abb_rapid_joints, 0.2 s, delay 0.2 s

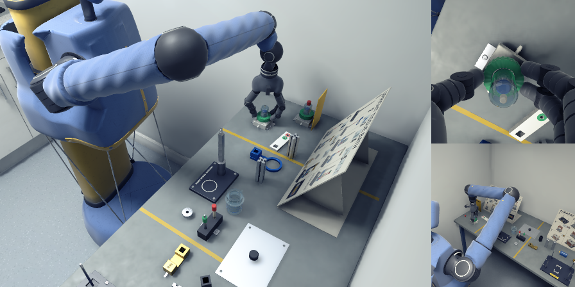R joints 118 6 -105 102 -72 25 165, 657 161 50, -1 0 -100, 93 37 -1, 46, tips 0 -36 176, 15 32 178, -15 34 178. Torso joints 458. Base. Camera 956 -851 899, -32 64 -70, 90 44 -1
MoveAbsJ [118.4,5.9,-105.0,101.8,-72.1,25.5,164.7], vmax, fine, tool0;
g_MoveTo 45.9;
Set_thumb [0.0,-35.9,176.5];
Set_index [15.2,31.6,177.6];
Set_middle [-15.2,33.5,178.4];
Set_torso [457.7];
Set_base [0.0,0.0,0.0];

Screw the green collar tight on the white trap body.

MoveAbsJ [118.4,5.9,-105.1,101.8,-72.2,25.5,165.2], vmax, fine, tool0;
g_MoveTo 58.7;
Set_thumb [0.0,-41.3,176.4];
Set_index [15.2,39.9,177.7];
Set_middle [-15.2,40.2,178.4];
